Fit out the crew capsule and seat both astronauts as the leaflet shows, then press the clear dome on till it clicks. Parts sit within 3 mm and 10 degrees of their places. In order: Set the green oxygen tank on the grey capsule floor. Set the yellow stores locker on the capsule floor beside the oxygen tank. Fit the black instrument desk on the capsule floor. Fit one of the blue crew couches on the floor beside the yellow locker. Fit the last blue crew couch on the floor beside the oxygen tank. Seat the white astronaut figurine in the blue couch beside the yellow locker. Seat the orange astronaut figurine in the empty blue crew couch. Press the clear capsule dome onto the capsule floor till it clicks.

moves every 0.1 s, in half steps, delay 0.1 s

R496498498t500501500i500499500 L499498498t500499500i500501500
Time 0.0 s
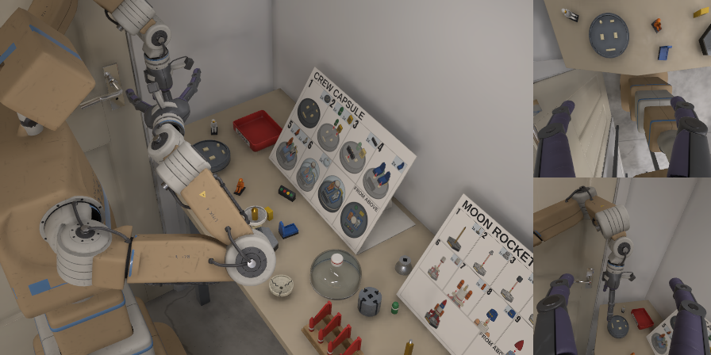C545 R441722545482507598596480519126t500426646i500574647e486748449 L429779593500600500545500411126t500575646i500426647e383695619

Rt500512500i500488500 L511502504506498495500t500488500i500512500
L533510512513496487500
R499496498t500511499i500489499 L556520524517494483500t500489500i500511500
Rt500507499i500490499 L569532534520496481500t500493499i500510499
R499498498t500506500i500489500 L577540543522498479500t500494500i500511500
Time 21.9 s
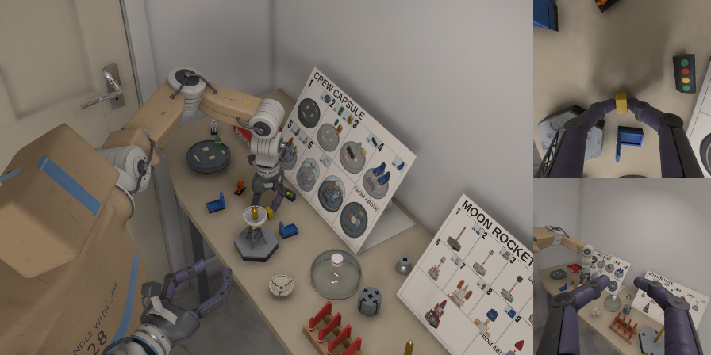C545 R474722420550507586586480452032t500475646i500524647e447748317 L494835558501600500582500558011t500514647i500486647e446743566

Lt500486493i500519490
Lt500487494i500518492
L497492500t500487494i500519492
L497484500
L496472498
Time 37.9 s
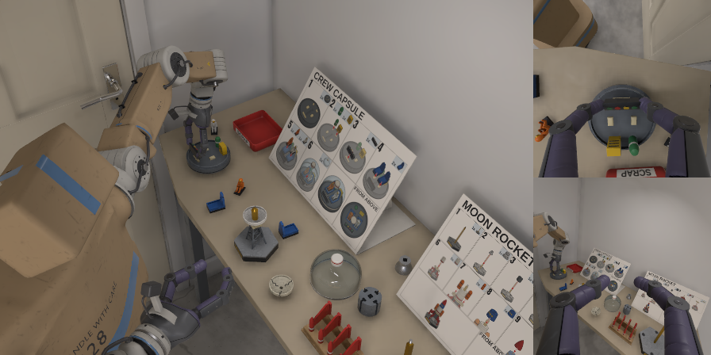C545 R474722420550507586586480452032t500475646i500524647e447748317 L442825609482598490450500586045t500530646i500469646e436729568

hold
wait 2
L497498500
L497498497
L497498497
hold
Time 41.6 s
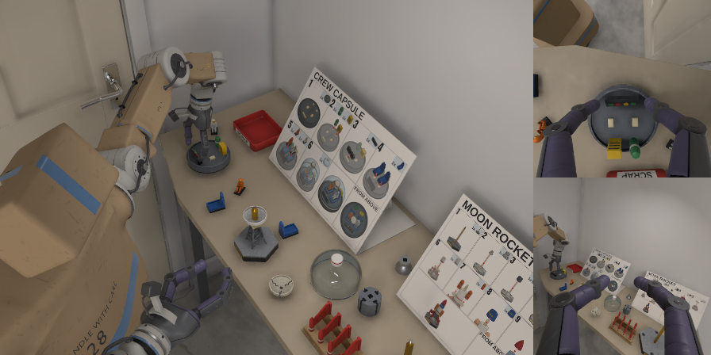C545 R474722420550507586586480452032t500475646i500524647e447748317 L442825609482598489449500586061t500539646i500462646e436730568

L503468500508530491500t500495500
L509476498515540487500t500495500i500505500
L516478497523544484500t500498500i500503500
L522478495527548483500t500494499i500510499
L525480492527548486500t500498500i500504500
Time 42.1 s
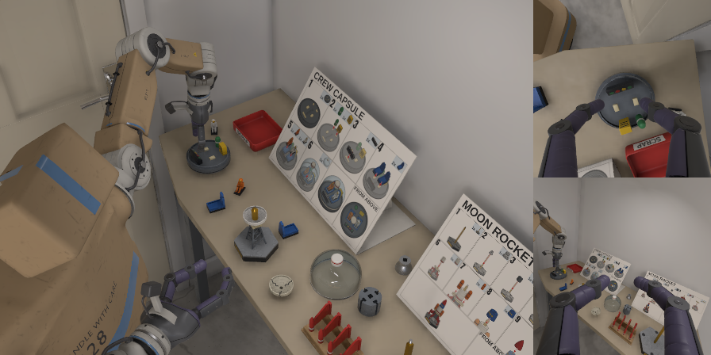C545 R474722420550507586586480452032t500475646i500524647e447748317 L446818610491599507478491597047t500532646i500468646e426717567

L528482490527548488500t500492499i500510498e461470488
L530482486526550491500t500501501i500497501e467476488
L529482481526552497500
L529482481524552501500
L532484479524552504500t500502500
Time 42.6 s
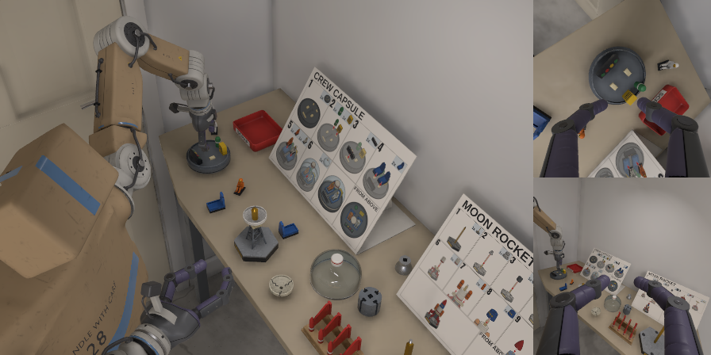C545 R474722420550507586586480452032t500475646i500524647e447748317 L454813607507595531522468592042t500529646i500472647e417708563

L532484476522552505500i500499500
L531484472520552509500
L534484469520554512500
L534486466517554514500
L536486465516552516500
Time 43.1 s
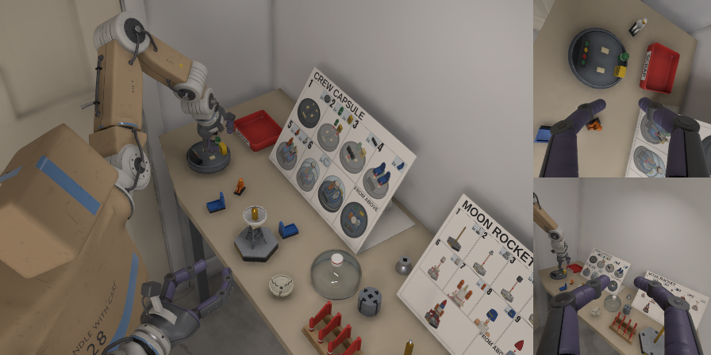C545 R474722420550507586586480452032t500475646i500524647e447748317 L464810601518588543565456562044t500531646i500470647e418704561

L536486462515552518500
L537488459514554520500
L537490457511552522500
L539492453509552524500
L539492450506552523500
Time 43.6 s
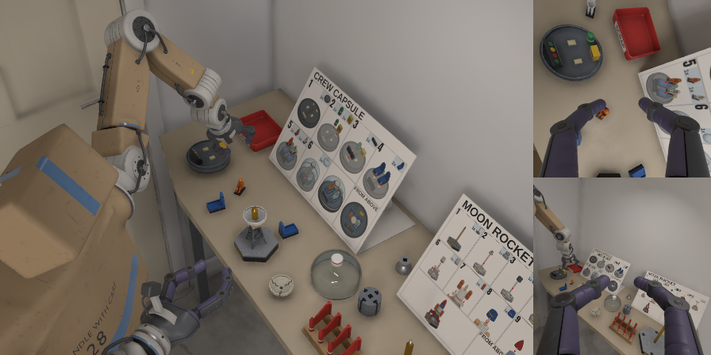C545 R474722420550507586586480452032t500475646i500524647e447748317 L475807590523587544593467518044t500531646i500470647e424702560

L539494447505552525500
L542496444503554526500
L542498442499552524500
L541502440496550524500
L543504436493552526500
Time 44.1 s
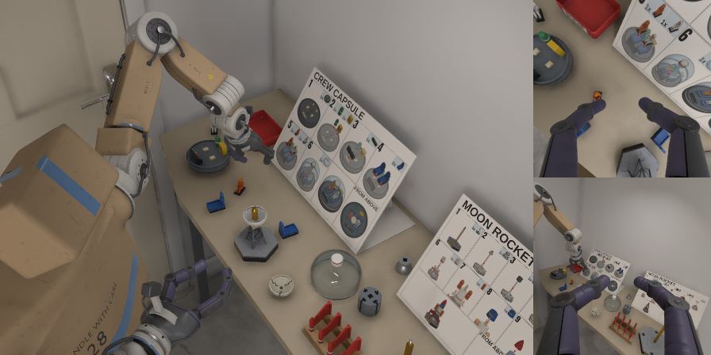C545 R474722420550507586586480452032t500475646i500524647e447748317 L487807575522591535595489470044t500531646i500470647e434702559

L545508432490552526500
L545514429485550526500
L547520428482550525500
L548526426478550523500
L542532432478546521500
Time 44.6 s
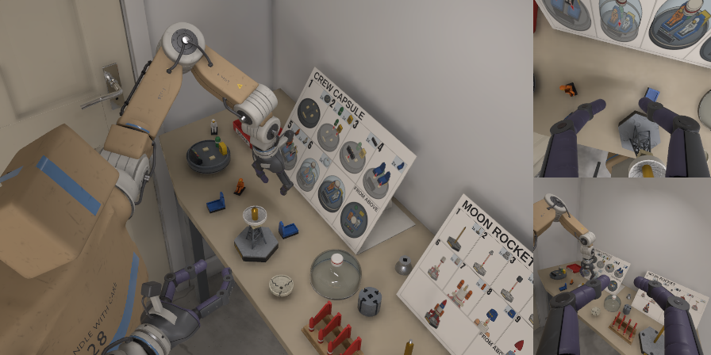C545 R474722420550507586585480452032t500475646i500524647e447748317 L499812557510598515571504430044t500531646i500470647e448709558

L534536438478542518500
L523534455485536513500
L511526475491530505500
L504512489496518501500
hold
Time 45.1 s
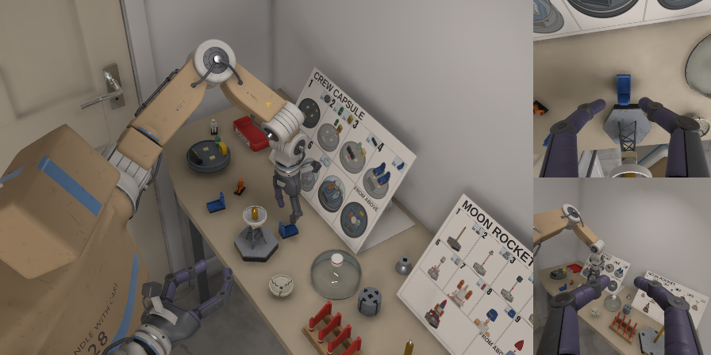C545 R474722420550507586586480452032t500475646i500524647e447747318 L506821544499600500543501410044t500531646i500470647e464714551

L497498500
hold
L496500498
L496516498500502497500
L497538497
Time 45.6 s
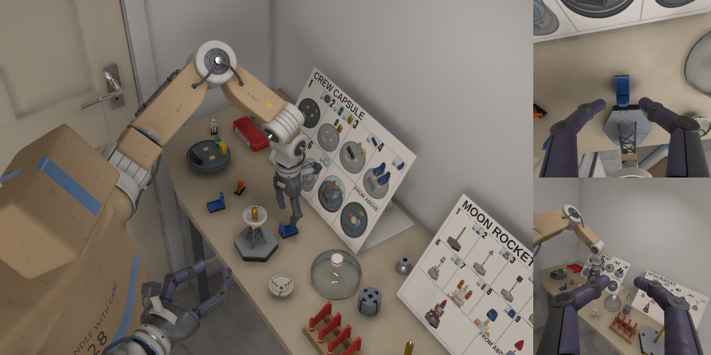C545 R474722420550507586586480452032t500475646i500524647e447748317 L506822544500600500542500409044t500531646i500470647e464715551

L497560497
L499570498
L497550500
L497520500
hold
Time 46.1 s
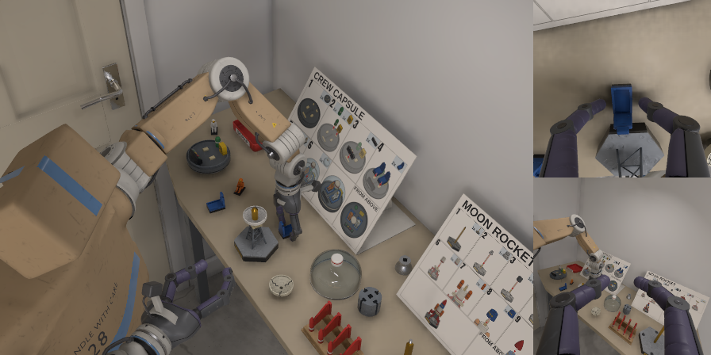C545 R474722420550507586586480452032t500475646i500524647e447748318 L506837544500600500542500409044t500531646i500470647e470723550

L496498498
hold
Lt500494500i500507500
Lt500488500i500512500
Lt500493500i500506500
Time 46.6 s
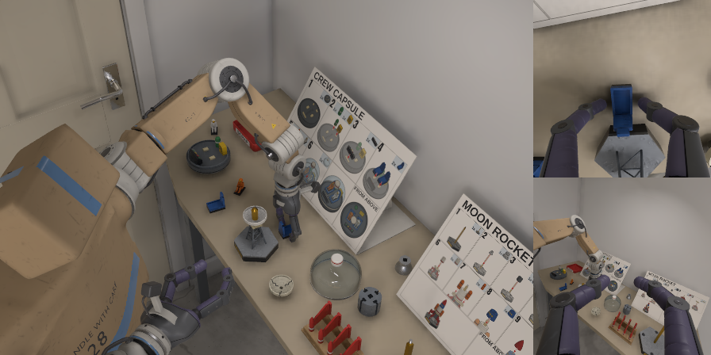C545 R474722420550507586586480452032t500475646i500524647e447748317 L506838544501600500542500409039t500528646i500473647e470724550

Lt500495499i500508498
Lt500496500i500504500
Lt500495499i500507498
L499496498t500490497i500513496
Lt500487495i500520492
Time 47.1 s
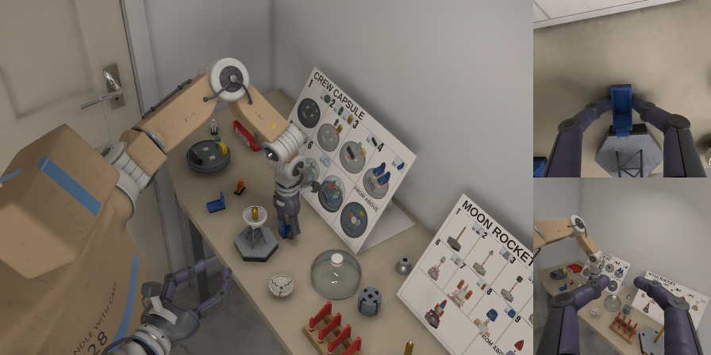C545 R474722420550507586586480452032t500475646i500524647e447748317 L506838544501600500542500409024t500520646i500480647e470724550

L497494500
L497488500t500487495i500520492
L497480500
L496466498
L496456498
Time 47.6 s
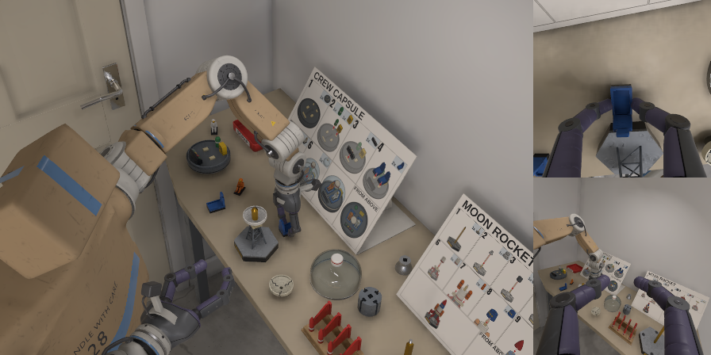C545 R474722420550507586586480452032t500475646i500524647e447748317 L506835544501600500542500409022t500519646i500481646e469723550

L499454498
L499458498
L497472500
hold
hold
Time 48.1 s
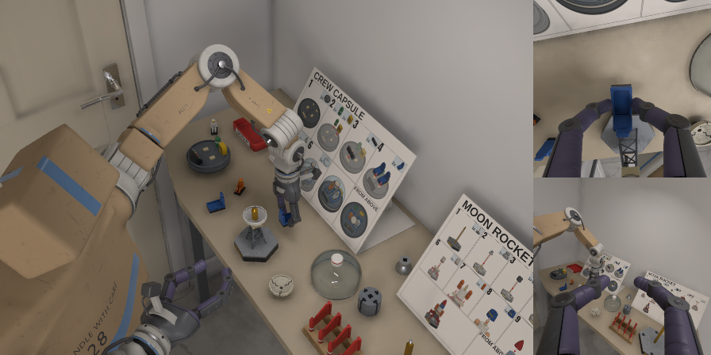C545 R474722420550507586586480452032t500475646i500524647e447748317 L506826544501600500542499409022t500519646i500481646e465717551

hold
L494484505503486497500
L490472513506470492500
L483464527511458485500
L476462540515452480500
L473462549516450476500
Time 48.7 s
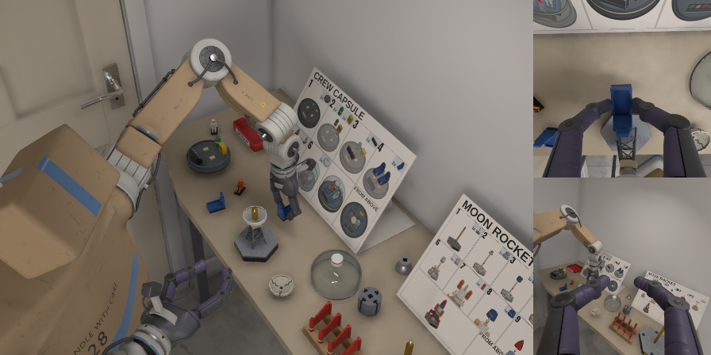C545 R474722420550507586586480452032t500475646i500524647e447748317 L505822548506600505558501419022t500519646i500481646e460715555

L471468550516452476500
L470470551515450474500
L468474550511450473500
L468478550508450472500
L467482548507448474500
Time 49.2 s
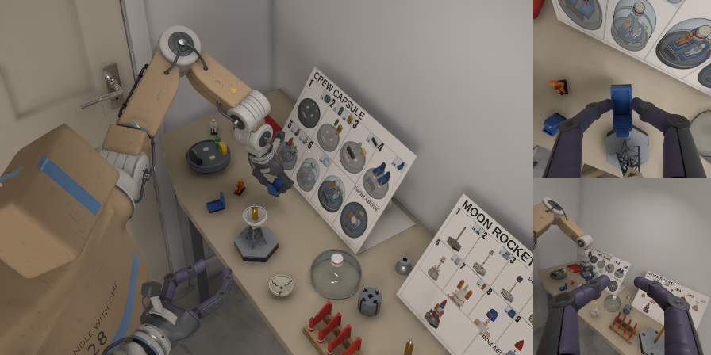C545 R474722420550507586586480452032t500475646i500524647e447748317 L498814562522595524588491453022t500519646i500481646e444712561

L467486548502448475500
L467488545498450473500
L466490544498448473500
L466492544497448474500
L468492542492450475500
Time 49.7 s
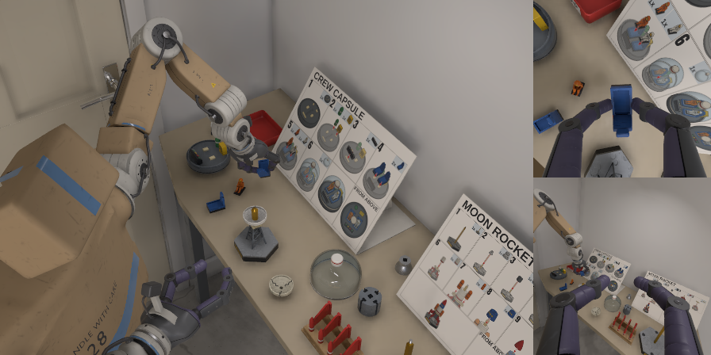C545 R474722420550507586586480452032t500475646i500524647e447748317 L490811575530588538595469497022t500519646i500481646e435708562

L468494540490450475500
L467496538490450475500
L464498538485450476500
L465500536484450477500
L465500536482450478500
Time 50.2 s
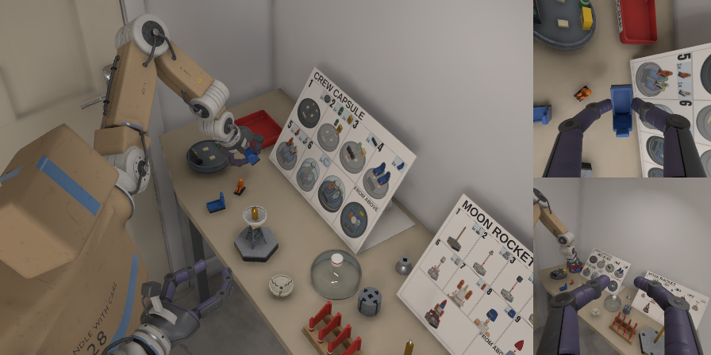C545 R474722420550507586586480452032t500475646i500524647e447748317 L482811586531585543576450543022t500519646i500481646e427705562

L466502534480450483500
L466502534479450484500
L464502532479450487500
L463502533475450489500
L461504532474450490500
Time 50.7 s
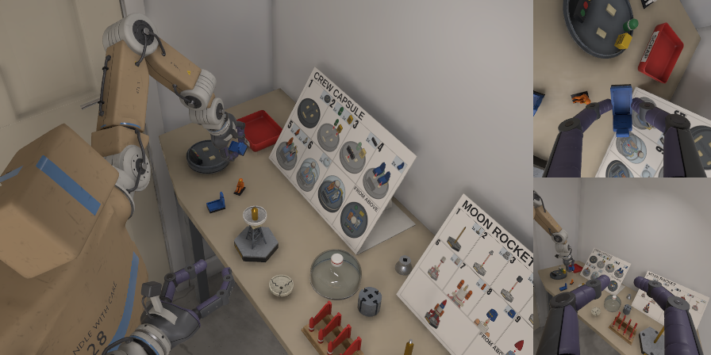C545 R474722420550507586586480452032t500475646i500524647e447748317 L474812595526587541542451577022t500519646i500481646e422705562

L463504531472450495500
L463506531470450499500
L463506531470452501500
L463506531468452506500
L463508528468454508500
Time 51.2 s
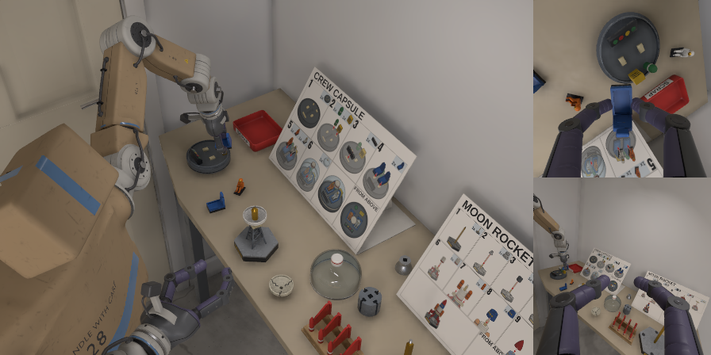C545 R474722420550507586586480452032t500475646i500524647e447748317 L464814603515595527498473596022t500519646i500481646e420708563

L468510524471456509500
L473512520474458509500
L480514514482464507500
L487516506491472505500
L493526501497484503500
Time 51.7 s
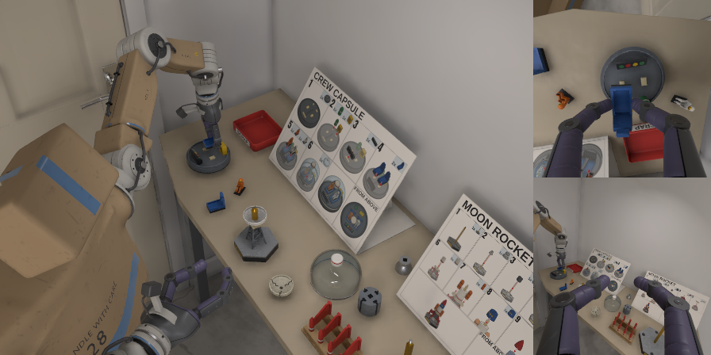C545 R474722420550507586586480452032t500475646i500524647e447748317 L455819610501600503457498590022t500519646i500481646e427717567

L496534498498494501500
L499528498
L499518498
hold
hold
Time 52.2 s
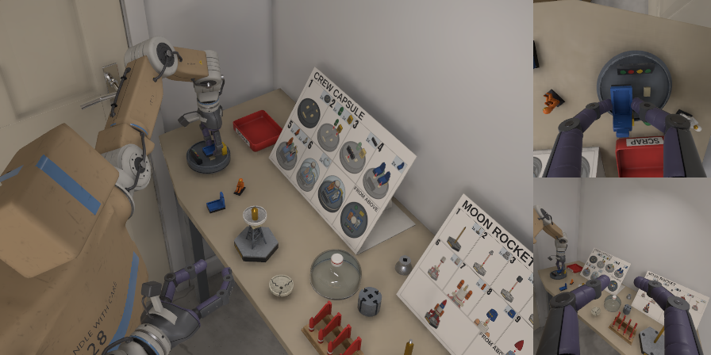C545 R474722420550507586586480452032t500475646i500524647e447748317 L455826610500600500450500587022t500519646i500481646e430724568

hold
L496506498500498497500
L496514498500496497500
L496512498
L496504498
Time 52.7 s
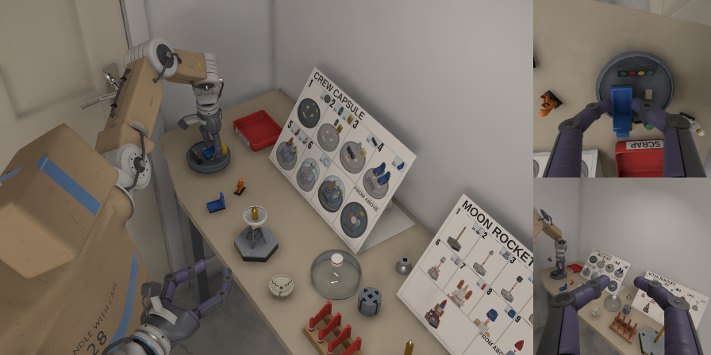C545 R474722420550507586586480452032t500475646i500524647e447748317 L454828610501600500449500586022t500519646i500481646e429725568

L497504500
L499506498
L499506498
L496506498
L496504498
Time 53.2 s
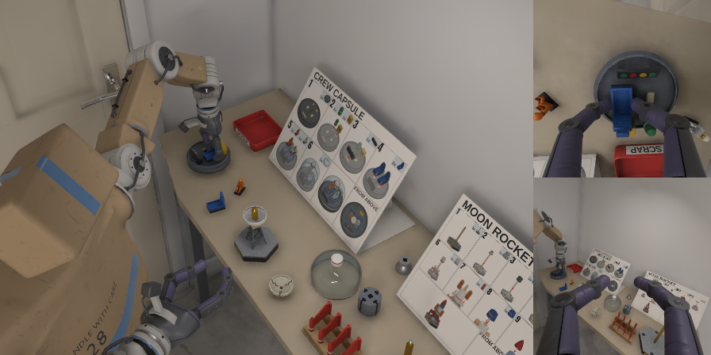C545 R474722420550507586586480452032t500475646i500524647e447748317 L454831610501600500449500586022t500519646i500481646e430726569

L497502500
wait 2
L497496497
Lt500491497i500515495
L497494500t500497499i500505499
Lt500501500i500499500
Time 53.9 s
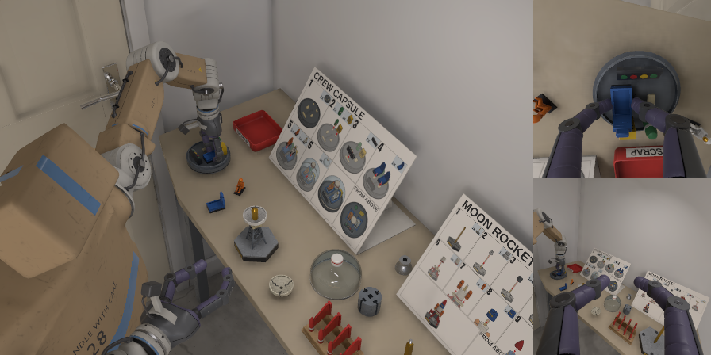C545 R474722420550507586586480452032t500475646i500524647e447748317 L454832610501600500449500586022t500519646i500481646e430727569

Lt500503500i500497500
Lt500505500i500496500
Lt500507500i500494500
L497498497t500505500
Li500497500
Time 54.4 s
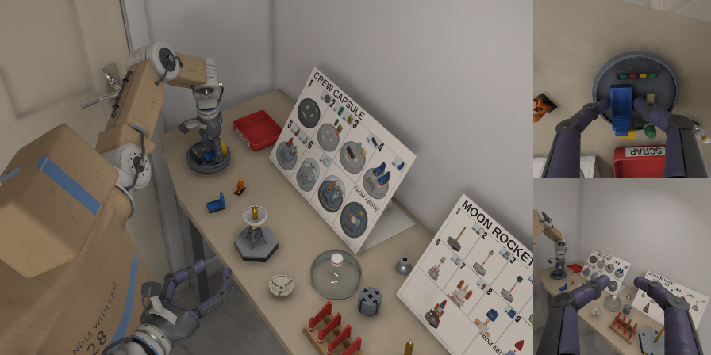C545 R474722420550507586586480452032t500475646i500524647e447748317 L454831610501600500449500586032t500524646i500476647e430727569

hold
hold
L499488498
L499476498
L496464498
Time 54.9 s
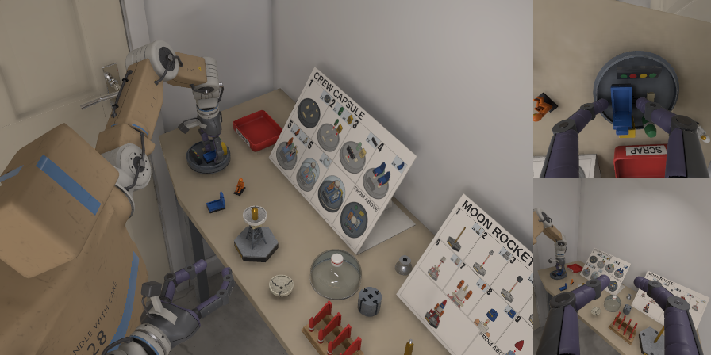C545 R474722420550507586586480452032t500475646i500524647e447748317 L454831610501600500449500586037t500527646i500473647e430726569

L496454498
L499444498
L499444498502502499500t500496500i500505500
L498456494509512498500
L496470493516526497500t500496500i500505500
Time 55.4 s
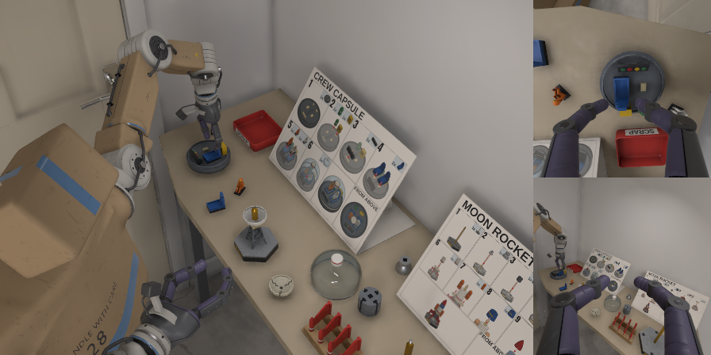C545 R474722420550507586586480452032t500475646i500524647e447748317 L454819610501600501449500586036t500526646i500474647e427718567

L498482488525536495500t500500501i500501499
L502488483530540493500t500496499i500507498
L504490476533542496500t500497500i500502500
L505492472531544500500t500495499i500507499
L509494470529546507500t500501501i500498501
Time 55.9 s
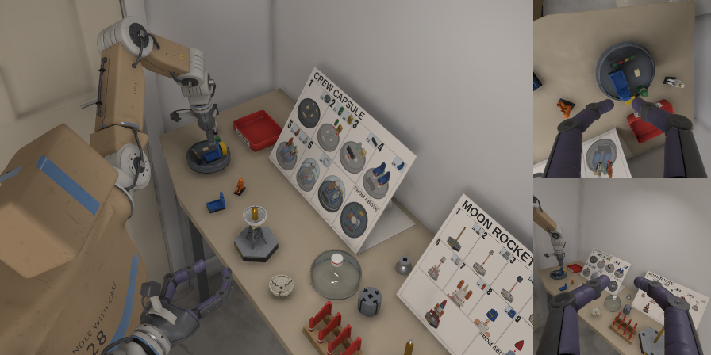C545 R474722420550507586586480452032t500475646i500524647e447748317 L455815606509596526482476595023t500520646i500481646e419708563

L509492467527548514500t500501501i500499501
L511490463522550521500i500497501
L510490458518548524500
L511490454513546528500
L513492450508546532500e537500498
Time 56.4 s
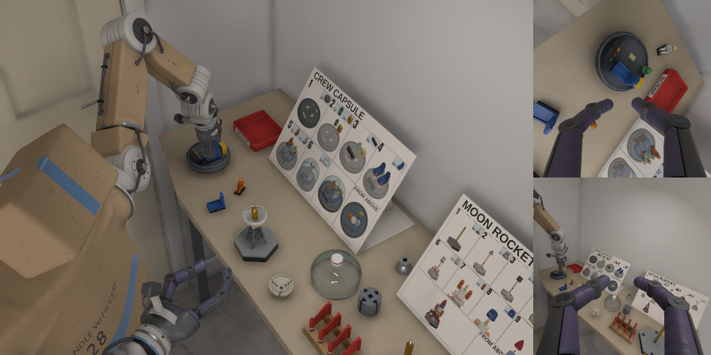C545 R474722420550507586586480452032t500475646i500524647e447748317 L459813597509591541530458586024t500521646i500480647e422703561

L514496444505546535500
L513498437502546537500
L512504430496546539500
L513510427492544538500
L510522424489542537500
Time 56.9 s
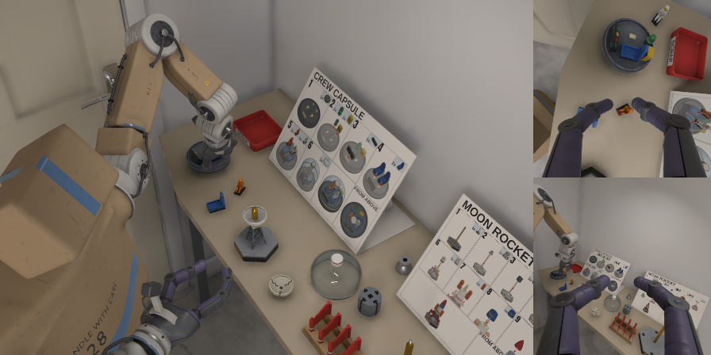C545 R474722420550507586585480452032t500475646i500524647e447748317 L463813581496591541574475562025t500521647i500480647e434704560

L507530430488538533500
L504532448492530525500
L500528466496524517500e537544503
L499516483498514510500e524526501
L498504494e510510500
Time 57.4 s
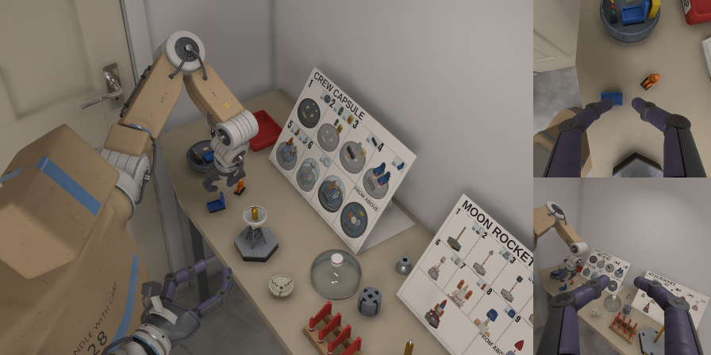C545 R474722420550507586586480452032t500475646i500524647e447748318 L464821567485591538593499538025t500521647i500480647e447716562

hold
hold
hold
hold
L495516504
L494534508500498500500
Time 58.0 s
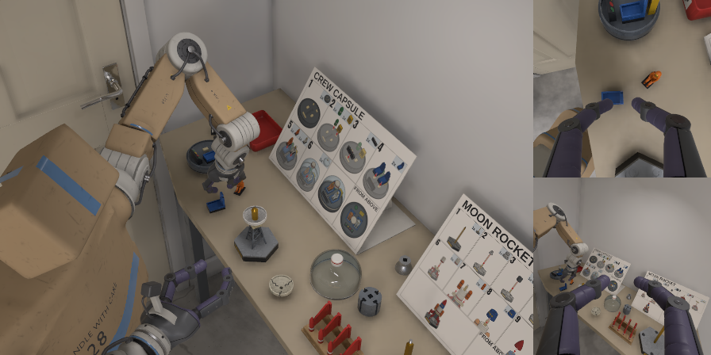C545 R474722420550507586586480452032t500475646i500524647e447748317 L464822567485591538593500537025t500521647i500480647e448717562

L494530508
L495514504
L496506501
L496506501
hold
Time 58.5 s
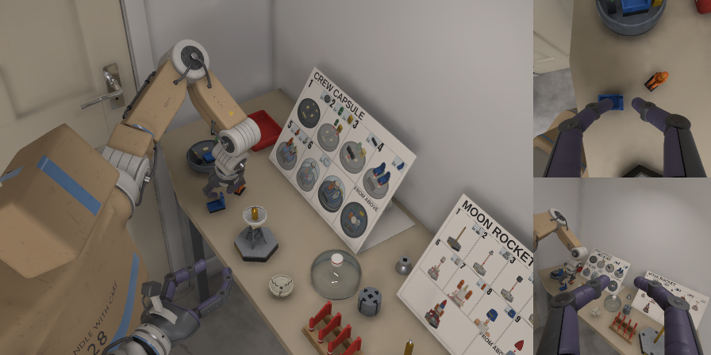C545 R474722420550507586586480452032t500475646i500524647e447748317 L464828569484591537592500538025t500521647i500480647e448723563

hold
hold
Lt500494500i500505500
hold
Lt500494500i500505500
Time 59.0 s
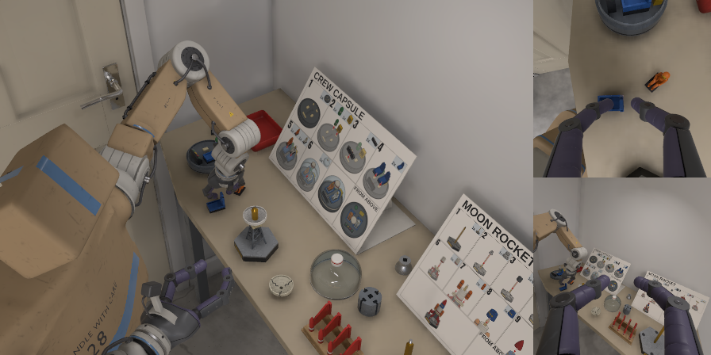C545 R474722420550507586586480452032t500475646i500524647e447748317 L464829569485591537592500538020t500518647i500482647e448724564

Lt500494500i500506500
Lt500494500i500505500
Lt500494500i500506500
Lt500494500i500506500
Lt500495500i500506500
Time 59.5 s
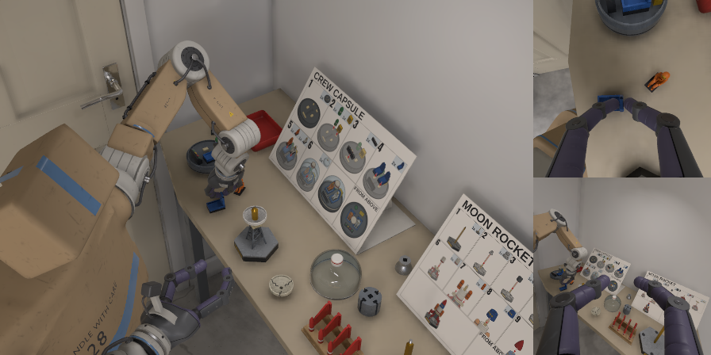C545 R474722420550507586586480452032t500475646i500524647e447748317 L464829569485591537592500538004t500510647i500489647e448724564

L497492500t500496498i500505498
L497486500t500492495i500512493
L497474500t500487492i500519489
L499460498i500520489
L496454498i500519491
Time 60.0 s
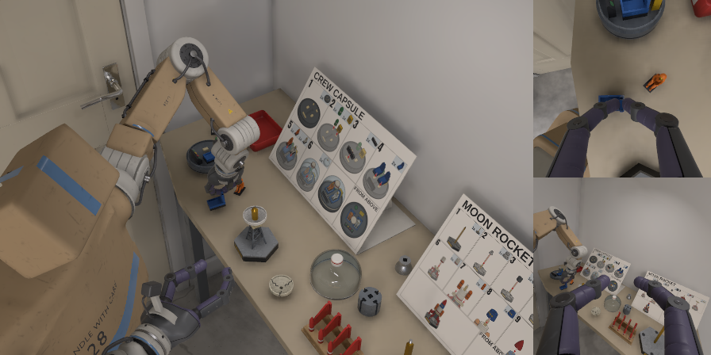C545 R474722420550507586586480452032t500475646i500524647e447748317 L464825569485591537592500538000t500507646i500491646e448721563

L496454498
L497464500
hold
L497494500
hold
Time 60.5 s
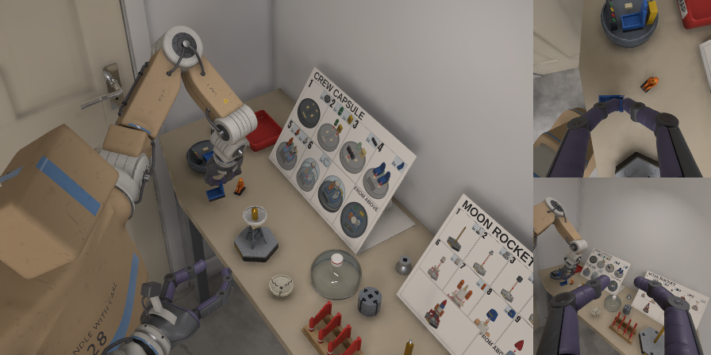C545 R474722420550507586586480452032t500475646i500524647e447748317 L464818569485591538592500538000t500507645i500491646e446712561

hold
L497470518499500496500
L496444539498498491500
L493432563496496485500
L489436584494494484500
L489442600496492485500
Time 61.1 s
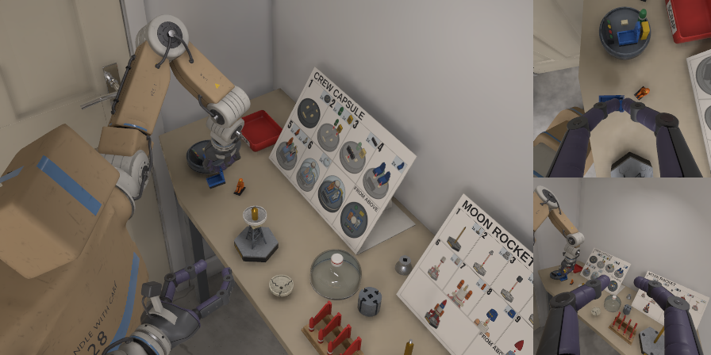C545 R474722420550507586586480452032t500475646i500524647e447748317 L463809577489593536592495540000t500507645i500491646e437702558

L487454607497488490500
L481472609499486498500
L474488610499488508500
L471508600501490517500
L469524585505492522500
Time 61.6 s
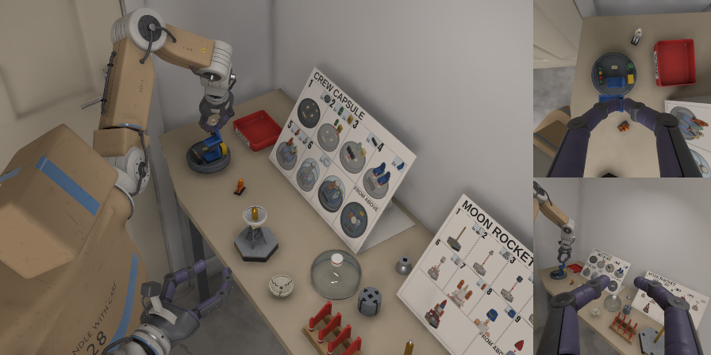C545 R474722420550507586586480452032t500475646i500524647e447748317 L459800605490595531587493549000t500507645i500491646e429700558

L474534566505496522500
L480540542504498517500
L487556519
L493566504
L496550498
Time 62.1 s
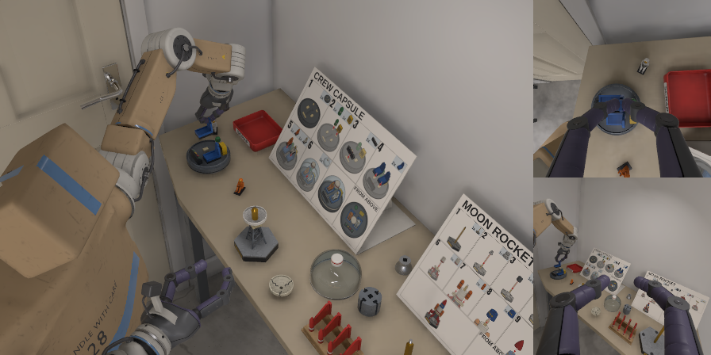C545 R474722420550507586586480452032t500475646i500524647e447748317 L453810621474591532585506552000t500507645i500491646e441715563

L497526497
L497508497
hold
hold
hold
